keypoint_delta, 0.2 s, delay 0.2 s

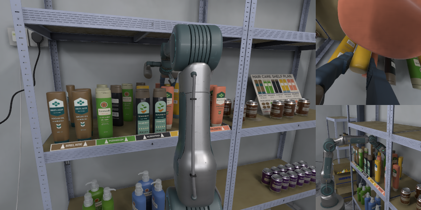R 30 121 972, -9 73 67, -99 0 -12, 39. Base. Camera 1333, 0 22 98, 100 -1 0

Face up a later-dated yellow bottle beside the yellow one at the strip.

R500488499463498495539499505
